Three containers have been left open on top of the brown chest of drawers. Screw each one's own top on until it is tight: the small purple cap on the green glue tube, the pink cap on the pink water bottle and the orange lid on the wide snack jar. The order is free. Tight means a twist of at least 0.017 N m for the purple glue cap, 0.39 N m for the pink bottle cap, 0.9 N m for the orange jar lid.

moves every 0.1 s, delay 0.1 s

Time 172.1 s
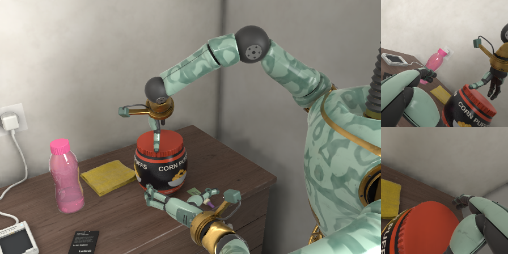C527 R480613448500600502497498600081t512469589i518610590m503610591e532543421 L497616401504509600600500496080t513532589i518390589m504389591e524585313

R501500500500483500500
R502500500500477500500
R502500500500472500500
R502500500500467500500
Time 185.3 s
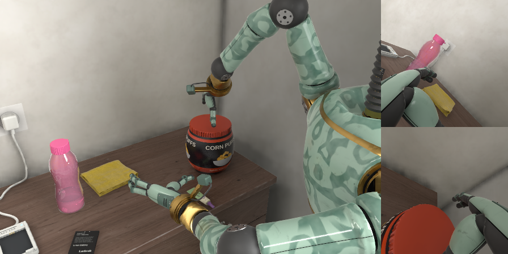C527 R515608475500600501492499600081t513468589i522614587m504617593e552527426 L484624425498507600600500502080t513531589i518390590m504390591e521596338

R500492499i499500501m500500501
hold
hold
hold
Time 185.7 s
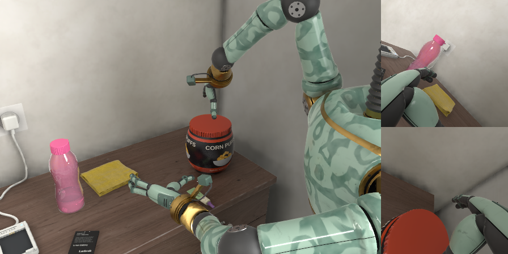C527 R515603474500600502492498600081t513468589i521614589m504617595e555526427 L484624424498507600600500502080t513531589i518390590m504390591e521596337

hold
L501499499
hold
hold
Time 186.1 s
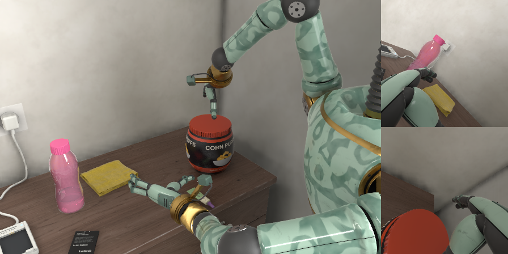C527 R515603474500600502492498600081t513468589i521614589m504617595e555525427 L484624424498507600600500502080t513531589i518390590m504390591e521596337

hold
hold
hold
hold
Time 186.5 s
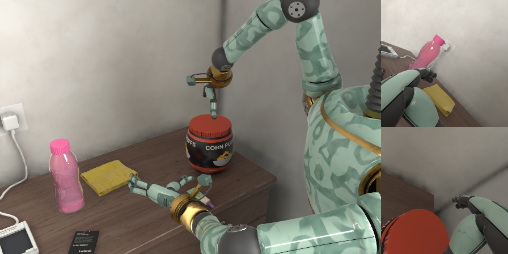C527 R515603474500600502492498600081t513468589i521614589m504617595e555526427 L484624424498507600600500502080t513531589i518390590m504390591e521595337

done
